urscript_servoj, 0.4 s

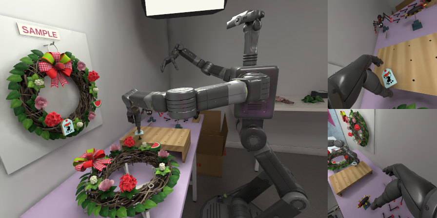R joints 105 53 -65 68 -66 91 -171, 500 -292 376, -21 43 -88, 90 43 0, 96, tips 15 -12 123, 21 106 124, 4 106 125, -13 107 122, -28 104 102. L joints 87 42 -90 73 109 -56 -36, 578 185 75, 0 0 -100, -49 87 0, 88, tips 15 5 125, 24 -99 126, 6 -98 125, -10 -40 66, -22 -39 60. Torso joints 365. Base. Camera 170 911 404, 31 -91 -27, -95 -30 -7
servoj([1.8387, 0.9323, -1.1383, 1.1890, -1.1560, 1.5849, -2.9796]) # right
rq_move(0) # right
set_thumb([0.015, -0.012, 0.123]) # right
set_index([0.021, 0.106, 0.124]) # right
set_middle([0.004, 0.106, 0.125]) # right
set_ring([-0.013, 0.107, 0.122]) # right
set_little([-0.028, 0.104, 0.102]) # right
servoj([1.5243, 0.7264, -1.5649, 1.2789, 1.8986, -0.9775, -0.6214]) # left
rq_move(21) # left
set_thumb([0.015, 0.005, 0.125]) # left
set_index([0.024, -0.099, 0.126]) # left
set_middle([0.006, -0.098, 0.125]) # left
set_ring([-0.010, -0.040, 0.066]) # left
set_little([-0.022, -0.039, 0.060]) # left
set_torso([0.365])
set_base([0.000, 0.000, 0.0000])

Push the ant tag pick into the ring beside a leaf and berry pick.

servoj([1.5032, 0.7248, -1.5632, 1.2719, 1.8947, -0.9640, -0.6343]) # left
rq_move(40) # left
set_thumb([0.015, 0.000, 0.125]) # left
set_index([0.024, -0.094, 0.126]) # left
set_middle([0.006, -0.092, 0.125]) # left
set_ring([-0.010, -0.040, 0.065]) # left
set_little([-0.021, -0.039, 0.060]) # left
set_base([0.000, 0.000, 0.0001])
